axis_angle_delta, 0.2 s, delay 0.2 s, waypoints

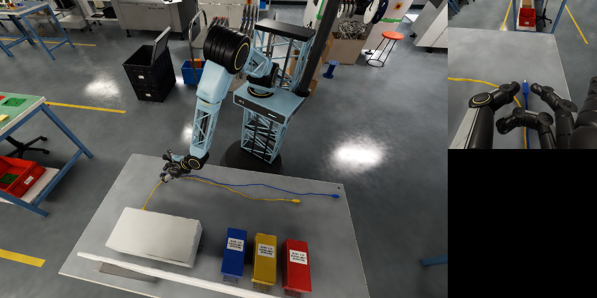R 737 -164 845, 38 -67 -64, -87 -48 -1, 20, tips 0 -17 176, 30 126 156, 0 27 178, -30 -25 119. Base. Camera 946 438 1712, -48 -40 -78, -62 78 -2

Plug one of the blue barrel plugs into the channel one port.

position: -0.1 -0.4 -0.7; gripper: 2.0; thumb: 0.0 0.0 -0.1; index: 0.0 0.0 0.0; middle: 0.0 0.0 0.0; ring: 0.0 0.0 0.0
base: 0.0 0.0 0.0
